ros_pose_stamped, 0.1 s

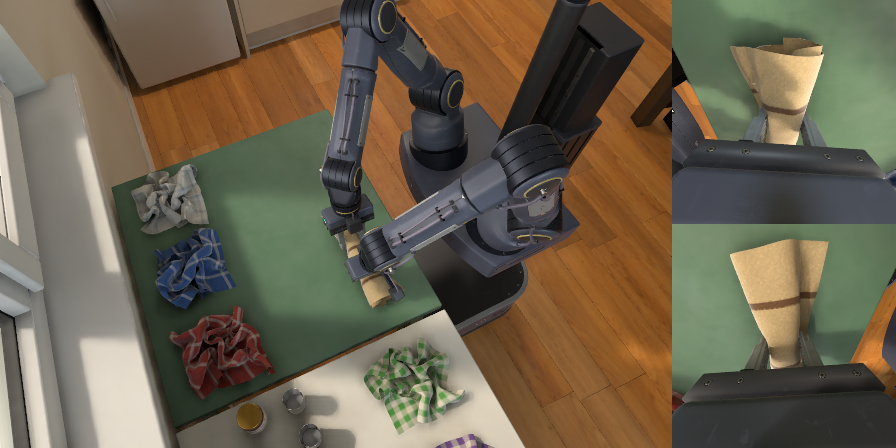R 416 26 820, 1 24 -97, -100 3 0, 39. L 420 109 819, -1 -24 -97, 100 -3 0, 44. Base. Camera 651 490 1867, -19 -44 -88, -90 44 -3
right_pose: {position: {x: 0.4157, y: 0.0260, z: 0.8196}, orientation: {x: -0.692, y: 0.712, z: 0.081, w: 0.087}}
right_gripper: {position: 0.0393}
left_pose: {position: {x: 0.4196, y: 0.1089, z: 0.8190}, orientation: {x: 0.712, y: 0.692, z: -0.087, w: 0.085}}
left_gripper: {position: 0.0442}
base: {forward: 0.0000, left: 0.0000, turn_left: 0.000}

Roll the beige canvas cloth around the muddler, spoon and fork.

right_pose: {position: {x: 0.4156, y: 0.0262, z: 0.8209}, orientation: {x: -0.692, y: 0.712, z: 0.081, w: 0.087}}
right_gripper: {position: 0.0366}
left_pose: {position: {x: 0.4196, y: 0.1091, z: 0.8203}, orientation: {x: 0.713, y: 0.691, z: -0.086, w: 0.084}}
left_gripper: {position: 0.0420}
